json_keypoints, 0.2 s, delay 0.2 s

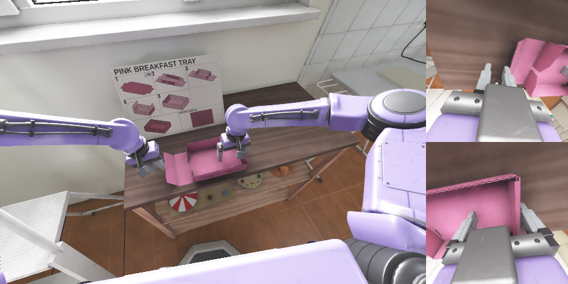R 471 -139 13, 1 1 -100, 13 -99 -1, 93. L 435 149 44, 3 -18 -98, 12 -98 18, 28. Base. Camera 118 -10 575, 60 -9 -79, -14 -99 0
{"right": {"points": [470.3, -140.3, 132.8, 464.0, -82.5, 13.6, 478.4, -194.6, 12.1]}, "left": {"points": [431.8, 170.9, 161.6, 438.0, 125.8, 48.0, 432.3, 172.3, 39.3]}, "base": [0.0, 0.0, 0.000]}

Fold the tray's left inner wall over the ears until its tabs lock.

{"right": {"points": [470.6, -137.3, 113.9, 463.9, -83.5, -7.3, 478.3, -196.5, -4.7]}, "left": {"points": [435.4, 168.7, 127.1, 437.8, 146.4, 6.8, 431.9, 194.1, 7.4]}}
